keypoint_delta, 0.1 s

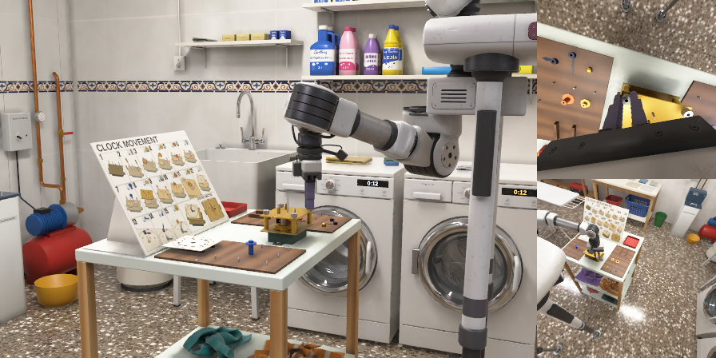R 109 322 1597, 0 100 0, 7 0 -100, 14. Base. Camera 403, 0 16 99, 100 0 0

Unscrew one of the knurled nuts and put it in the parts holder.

R500499500491501482509501518 B500500500
